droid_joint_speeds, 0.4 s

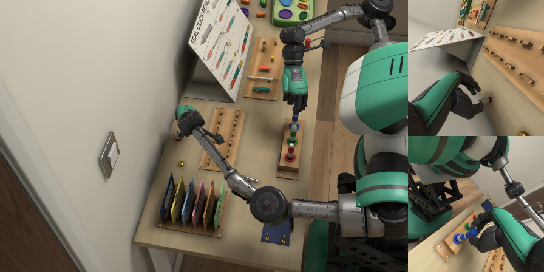R joints -9 97 40 131 138 -76 -65, 344 -191 140, 3 5 -100, -30 95 4, 11, tips 16 33 124, 24 60 125, 6 59 125, -10 43 56, -22 42 51. L joints 94 6 -68 54 84 -56 -66, 702 -97 62, 48 -5 -88, 11 99 0, 25, tips 15 -27 124, 24 -67 125, 6 -66 125, -10 -41 66, -21 -39 60. Torso joints 129. Base. Camera 352 859 1298, 18 -60 -78, -98 -21 -6

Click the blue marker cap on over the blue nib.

[-0.02, 0.00, -0.02, 0.01, -0.02, 0.02, -0.02, 1.00, -0.004, 0.001, 0.000, 0.000, 0.000, 0.000, 0.000, 0.000, 0.000, 0.000, 0.000, 0.000, 0.000, 0.000, 0.000, 0.00, 0.00, 0.00, 0.00, 0.00, 0.00, 0.00, 0.75, 0.000, 0.000, 0.000, 0.000, 0.000, 0.000, 0.000, 0.000, 0.000, 0.000, 0.000, 0.000, 0.000, 0.000, 0.000, 0.000, 0.000, 0.000, 0.000]
